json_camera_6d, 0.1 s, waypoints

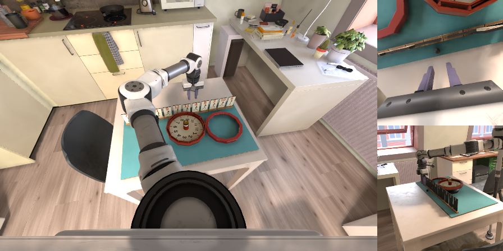R 23 -172 835, 0 58 81, -98 18 -13, 31. Base. Head 0 54. Camera 1413, 0 -59 -81
{"arm": {"position": [0.023, -0.172, 0.835], "rotation": [0.218, 0.795, -0.566, -0.976, 0.177, -0.128], "gripper": 0.031}, "base": [0.000, 0.000, 0.000], "head": [0.000, 0.946]}

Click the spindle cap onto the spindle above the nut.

{"arm": {"position": [0.031, -0.131, 0.859], "rotation": [0.207, 0.792, -0.575, -0.978, 0.168, -0.120], "gripper": 0.031}, "base": [0.000, 0.000, 0.000], "head": [-0.004, 0.946]}
